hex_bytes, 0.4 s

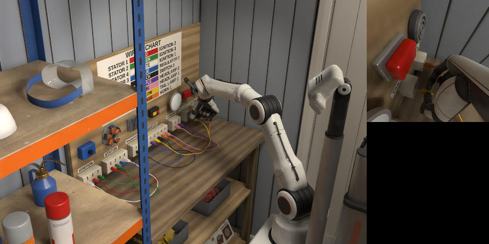R 65 963 1951, -44 89 10, 60 20 77, 0, tips 24 53 154, 28 80 157, 9 64 89, -14 61 80, -31 60 72. Base. Camera 1011, 0 45 89, 100 -1 0

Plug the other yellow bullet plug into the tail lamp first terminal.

8447F8825800800800FFF8117FE803800800800800800800800800800800800800800800800
